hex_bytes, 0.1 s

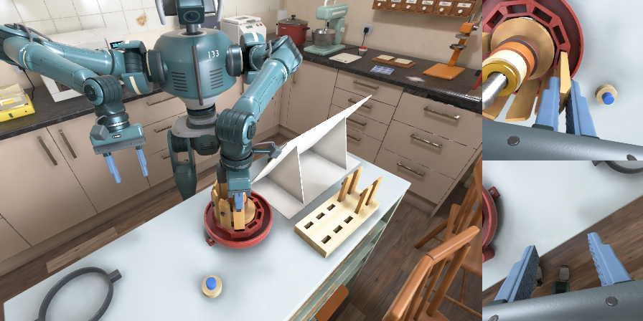R -289 414 468, 11 95 -29, -94 0 -35, 55. L -15 451 403, 0 100 -1, 7 -1 -100, 9. Base. Camera 617, -1 63 78, 100 2 0

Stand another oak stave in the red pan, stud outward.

8008008008008008007F080180182781D7E57FAFFF800800800
